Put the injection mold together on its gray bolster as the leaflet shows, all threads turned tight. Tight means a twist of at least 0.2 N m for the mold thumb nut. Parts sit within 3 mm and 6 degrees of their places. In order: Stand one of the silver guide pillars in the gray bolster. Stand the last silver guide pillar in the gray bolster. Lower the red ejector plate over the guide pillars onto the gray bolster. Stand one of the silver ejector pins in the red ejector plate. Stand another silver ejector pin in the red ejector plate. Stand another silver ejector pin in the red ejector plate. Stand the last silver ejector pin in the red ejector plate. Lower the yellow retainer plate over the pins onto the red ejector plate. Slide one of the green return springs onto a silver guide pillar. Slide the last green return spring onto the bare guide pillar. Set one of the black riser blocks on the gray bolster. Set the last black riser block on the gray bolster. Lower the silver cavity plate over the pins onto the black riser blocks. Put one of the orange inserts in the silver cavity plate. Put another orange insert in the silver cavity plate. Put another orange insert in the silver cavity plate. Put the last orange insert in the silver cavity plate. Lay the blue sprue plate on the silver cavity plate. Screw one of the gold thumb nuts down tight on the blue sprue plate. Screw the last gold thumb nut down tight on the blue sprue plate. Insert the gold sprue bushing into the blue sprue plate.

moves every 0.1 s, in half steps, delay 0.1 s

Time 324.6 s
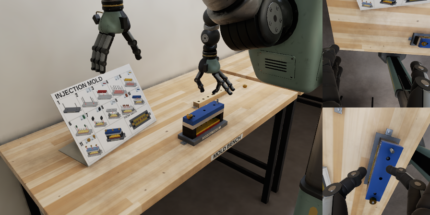C527 R553622530500600499589500455035t500473644i523602629m500526647r477603629e604504560 L470563450501600500572499569126t500576645i523426647m500426647r477426647e495469380

R564512586500488500500e595542538
R561512585500488500500e590532528
R559512584500488500500e584538521
R560512587502488501500e583532514
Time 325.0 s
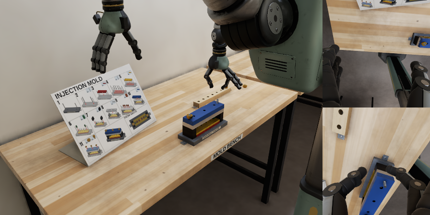C527 R567625549499600499593500464035t500473644i523602629m500526647r477603629e626513569 L470563450501600500572499569126t500576645i523426647m500426647r477426647e495469380

R561512585502488501500e579532508
R559512584500488500500e566526503
R560512587500488500500e556518499
R559512584502488501500e557526497
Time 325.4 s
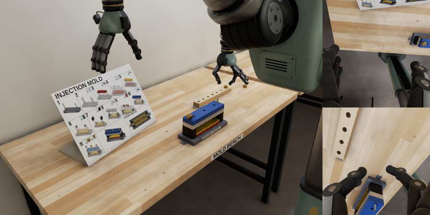C527 R580628568499600499596500473035t500473644i523602629m500526647r477603629e644519571 L470563450501600500572499569126t500576645i523426647m500426647r477426647e495469380

R559512584502488501500
R561512585502488501500
R559510584502486501500
R559512584501486498500e522516498
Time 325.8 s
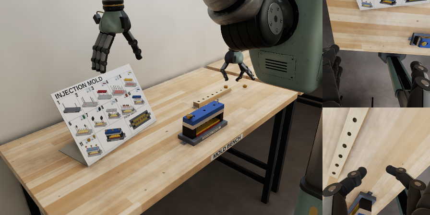C527 R594632587499600499598501482035t500473644i523602629m500526647r477603629e656523570 L470563450501600500572499569126t500576645i523426647m500426647r477426647e495469380

R559512584501488498500
R559514584502488501500
R557514583502488501500
R558518582500488500500
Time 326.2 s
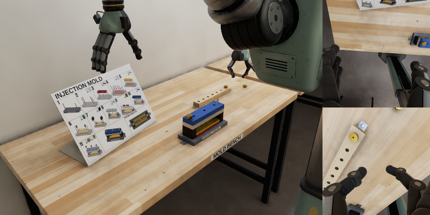C527 R607635606499600499600501492035t500473644i523602629m500526647r477603629e660526569 L470563450501600500572499569126t500576645i523426647m500426647r477426647e495469381

R556524581502488501500e477526508
R555532578502488501500
R550548570502490501500
R539560559503492499500
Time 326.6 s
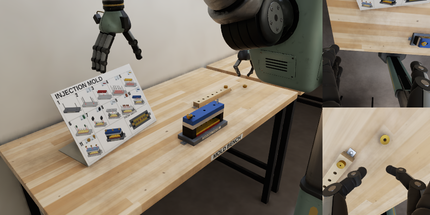C527 R620641624499600499600501501035t500473644i523602629m500526647r477603629e656531570 L470563450501600500572500569126t500576645i523426647m500426647r477426647e495469380

R525560534
R509550510502498501500
R503526499
R501506496
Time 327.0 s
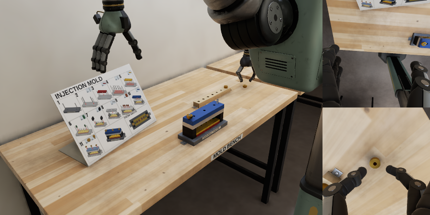C527 R626653633499600499600501505035t500473644i523602629m500526647r477603629e646542570 L470563450501600500572500569126t500576645i523426647m500426647r477426647e495469380

hold
hold
hold
hold
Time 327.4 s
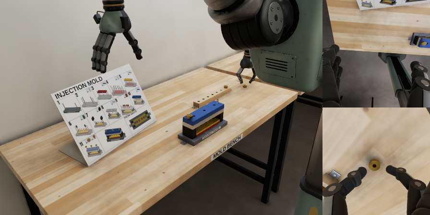C527 R626655633499600500600501505035t500473644i523602629m500526647r477603629e646542570 L470563450501600500572500569126t500576645i523426647m500426647r477426647e495469380

R499496497
R498496495
hold
hold
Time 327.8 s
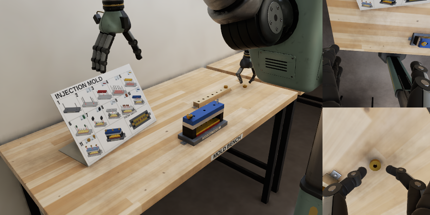C527 R626654633499600500600501505035t500473644i523602629m500526647r477603629e646542570 L470563450501600500572500569126t500576645i523426647m500426647r477426647e495469380

hold
R500502500499506497500
R498508499499510497500
R499512497
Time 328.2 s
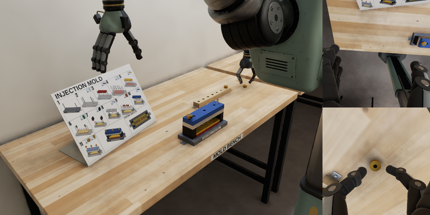C527 R626655633500600499600500502035t500473644i523602629m500526647r477603629e644543570 L470563450501600500572500569126t500576645i523426647m500426647r477426647e495469380

R501514498
R501516498
R500514496
R501506496
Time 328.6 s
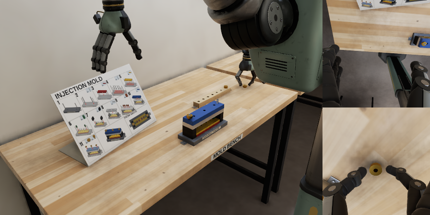C527 R625659633500600499600500501035t500473644i523602629m500526647r477603629e641546570 L470563450501600500572500569126t500576645i523426647m500426647r477426647e495469380

R501502496
hold
Rt500501500m500498500
Rt500504500m500495500
hold
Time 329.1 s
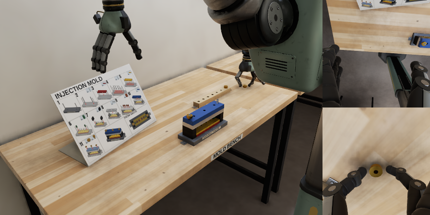C527 R625660633500600499600500501035t500473644i523602629m500526647r477603629e641547570 L470563450501600500572500569126t500576645i523426647m500426647r477426647e495469380

Rt500504500m500495500
Rt500504500m500495500
Rm500495500
Rt500504501m500495500
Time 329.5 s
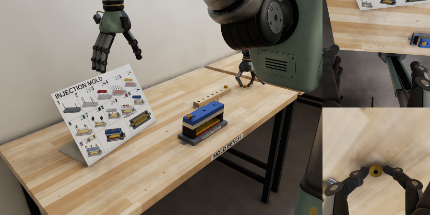C527 R625660633500600500600500501025t500477644i523602629m500520647r477603629e641547570 L470563450501600500572500569126t500576645i523426647m500426647r477426647e495469380

Rt500499501m500499500
Rt500502499i500499501m500495498r500499501
Rt500506498i500496504m500490496r500495504
Rt500508497i500494505m500488495r500494505
